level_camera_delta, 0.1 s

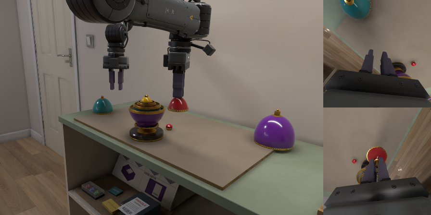R 54 152 747, 0 100 0, -24 0 -97, 11. L -179 185 1006, -1 100 -6, 100 0 -6, 23. Base. Camera 335, 1 26 97, 100 -2 0

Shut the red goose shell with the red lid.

R463478531500500500498 L469514542498501500500
